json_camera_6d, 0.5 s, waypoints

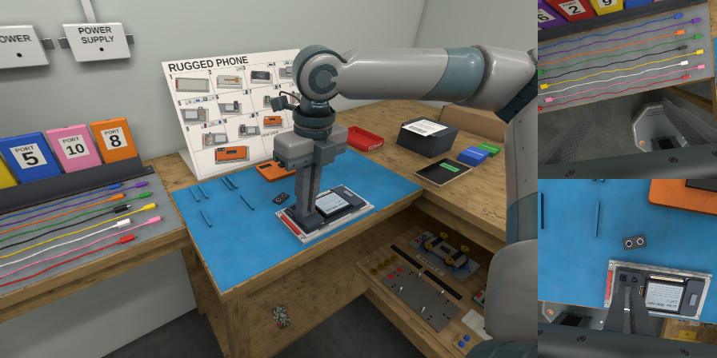R 74 59 529, 1 84 55, 85 -29 44, 9. L -455 -3 284, 0 83 56, 88 -26 39, 128. Base. Head -28 34. Camera 385, 0 -83 -56
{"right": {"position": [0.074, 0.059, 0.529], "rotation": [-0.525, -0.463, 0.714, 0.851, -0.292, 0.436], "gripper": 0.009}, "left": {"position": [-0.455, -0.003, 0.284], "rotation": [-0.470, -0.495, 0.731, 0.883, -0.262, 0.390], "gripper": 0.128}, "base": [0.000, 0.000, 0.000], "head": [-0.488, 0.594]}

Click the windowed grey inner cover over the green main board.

{"right": {"position": [0.074, 0.064, 0.533], "rotation": [-0.525, -0.461, 0.716, 0.851, -0.292, 0.436], "gripper": 0.006}, "left": {"position": [-0.455, -0.003, 0.284], "rotation": [-0.470, -0.496, 0.730, 0.883, -0.262, 0.390], "gripper": 0.128}, "base": [0.000, 0.000, 0.000], "head": [-0.488, 0.593]}
